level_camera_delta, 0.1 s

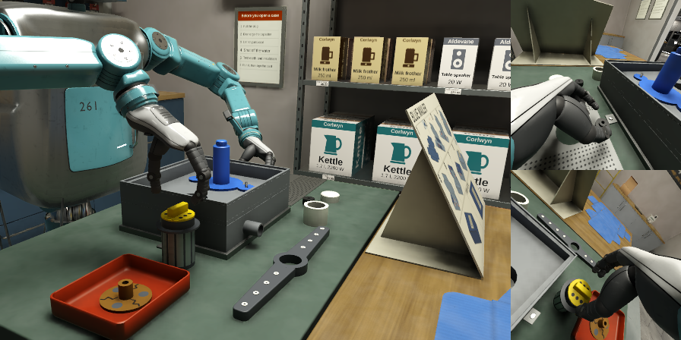R -120 216 659, 0 100 0, 89 0 -46, 68, tips 15 5 124, 23 88 126, 6 88 125. L -7 308 1035, -36 65 -67, -88 0 47, 24, tips 15 -20 124, 15 -74 125, 6 -43 75. Base. Camera 348, 1 26 96, 100 -3 0

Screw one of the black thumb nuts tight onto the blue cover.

R500500500t500500500i500500500m500500500 L499511498500499501500t500500500i500500500m500500500 B500500500
